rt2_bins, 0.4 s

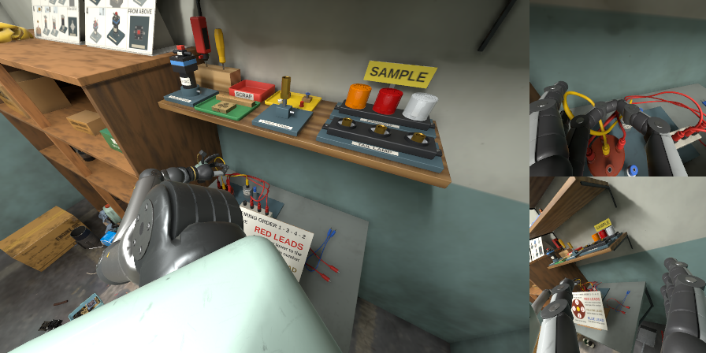R 407 -221 576, 51 86 -7, 80 -50 -34, 126, tips 0 -75 145, 23 74 147, 0 74 147, -23 74 147. L 254 750 242, 92 22 -32, 24 -97 0, 0, tips 0 6 144, 23 -77 145, 0 -5 145, -23 -77 145. Base. Head 61 43. Camera 91 73 811, 35 64 -68, 88 -48 0

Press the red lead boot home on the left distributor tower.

0 128 128 128 128 128 128 0 128 128 128 128 128 128 128 128 128 128 128 128 106 115 132 127 134 132 255 128 128 128 128 128 128 128 128 128 128 128 128 128 128 128 128 128
